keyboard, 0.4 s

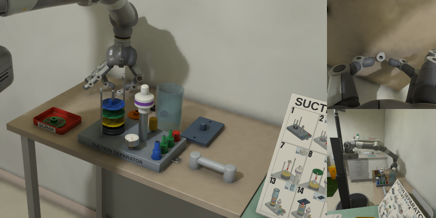R -119 756 1567, -3 100 0, -100 -3 -2, 34, tips 0 -30 158, 30 123 159, 0 28 160, -30 123 159. Base. Camera 782, 3 47 88, 100 -6 0

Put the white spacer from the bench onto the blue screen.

> d1 f17 x1
